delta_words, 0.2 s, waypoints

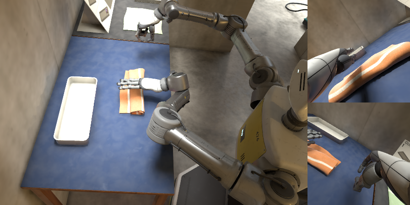R 39 847 1023, 1 99 -14, -100 0 -5, 6, tips 17 35 122, 18 66 124, 7 47 80, -11 43 71. L 15 952 752, -46 89 2, 89 46 -2, 40, tips 30 -105 101, 29 -155 105, 5 -166 110, -19 -156 106. Base. Camera 980, 8 80 59, 99 -10 0

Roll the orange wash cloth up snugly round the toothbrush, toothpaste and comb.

R right 0 close 1t500500500i500500500m500500499r500500500 L right 28 up 2 away 1 tipaway 0 close 1t500500500i500500500r500500500 B500500500
